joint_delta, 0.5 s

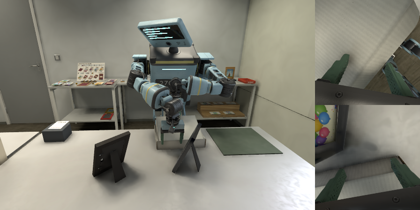R joints 112 5 -110 51 106 -78 42, 590 -64 64, -15 0 -99, 3 -100 0, 88. L joints 100 12 -86 111 73 -97 29, 376 -15 123, 4 1 -100, -93 -37 -4, 71. Torso joints 412. Base. Camera 1368 -174 536, -95 4 -32, 5 100 0

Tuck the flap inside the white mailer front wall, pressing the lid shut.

R474496499489486517496500 L503492479484462504495499 B500500500
